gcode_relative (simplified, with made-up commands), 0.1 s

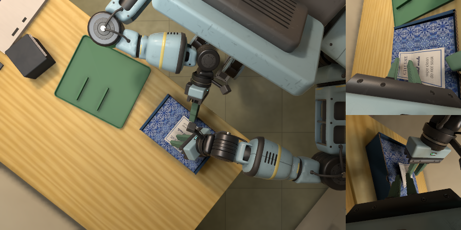R 440 72 128, 81 39 -44, 49 -2 87, 14. L 540 78 111, 40 -54 -74, -82 15 -55, 23. Base. Camera 455 22 1015, 3 -1 -100, -61 79 -2

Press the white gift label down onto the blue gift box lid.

T1 G91 G1 X2.3 Y-9.5 Z4.7 A0.0 B0.0 C0.0 S54.4
T2 G91 G1 X-10.7 Y0.8 Z1.2 A0.0 B0.0 C0.0 S18.7
M100 (base) 0.4 0.0 0.0
